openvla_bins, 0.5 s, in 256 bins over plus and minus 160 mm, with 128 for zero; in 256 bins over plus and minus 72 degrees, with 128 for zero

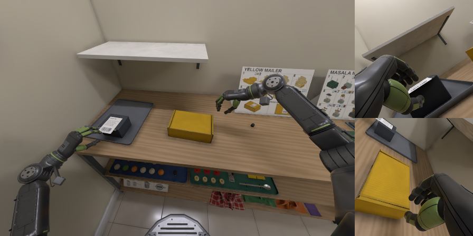R 230 -39 599, -20 65 74, -87 -46 18, 22, tips 14 29 124, 21 65 125, 4 65 125, -12 66 121, -27 68 109. L -385 91 571, 45 -11 89, -26 93 25, 31, tips 15 -24 124, 21 -69 125, 4 -70 125, -12 -70 122, -28 -72 110. Base. Head 0 43. Camera 542, 0 -73 -68

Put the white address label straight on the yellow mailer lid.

129 128 128 128 128 128 58 128 128 128 128 128 128 128 128 128 128 128 128 128 128 128 142 110 154 129 129 129 83 128 128 128 128 128 128 128 128 128 128 128 128 128 128 128 128 128 128 128 128
